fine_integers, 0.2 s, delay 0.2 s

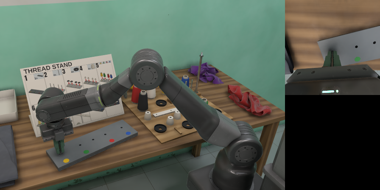R 403 573 41, 0 -1 -100, 8 -100 1, 7. Base. Camera -488 649 777, 78 -37 -50, -41 -91 3
40259,57310,4136,31298,1329,53,692,0,0,0

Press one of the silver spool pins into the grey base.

40214,57306,4136,31301,1331,22,2592,-1,-12,-1
